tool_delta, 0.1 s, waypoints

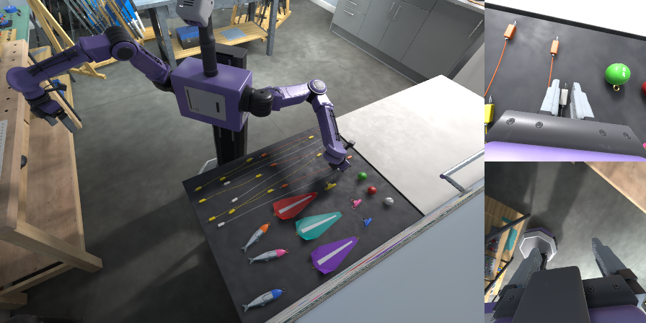R -730 662 664, 0 100 0, -93 0 36, 94. L 503 916 644, 53 81 26, 45 0 -89, 23. Base. Camera 934, 0 81 59, 100 -1 0

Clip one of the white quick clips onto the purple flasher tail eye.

R500499500 L503500499501500499500 B500500500
